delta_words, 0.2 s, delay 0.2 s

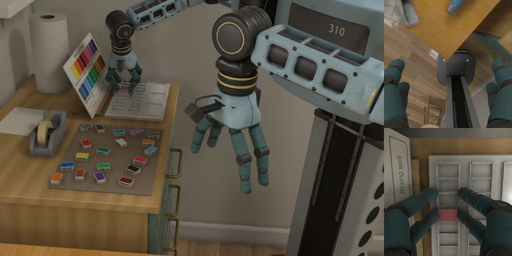R -181 612 1342, 1 95 30, 100 0 -4, 25, tips 19 -21 131, 19 20 131, -19 21 131, -19 -21 131. L 84 419 630, 0 100 0, -59 0 81, 112, tips 19 66 131, 19 -66 131, -19 -66 131, -19 66 131. Base. Camera 1446, 3 49 87, 100 -6 0

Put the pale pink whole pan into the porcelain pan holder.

R right 0 open 16t500492500i500508500m500503499r500498499 L tipaway 0 B500500500
